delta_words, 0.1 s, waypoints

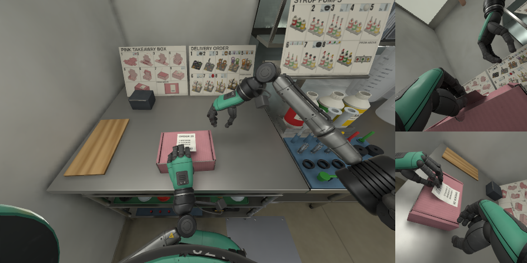R 86 351 362, 2 100 0, -98 2 21, 30, tips 15 25 124, 21 69 125, 4 70 125, -12 70 122, -27 72 109. L -48 403 277, -9 37 93, 9 93 -36, 0, tips 15 -40 123, 21 -51 124, 4 -54 126, -12 -57 121, -28 -50 110. Base. Head 7 42. Camera 507, -1 74 68, 100 1 0

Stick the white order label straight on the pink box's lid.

R right 0 tipaway 0 close 1t500500500i500499500m500501500r500500500l500500500 L right 3 ccw 2t501492497i499509496m500502499r500501500l500498500 B500500500 E502499
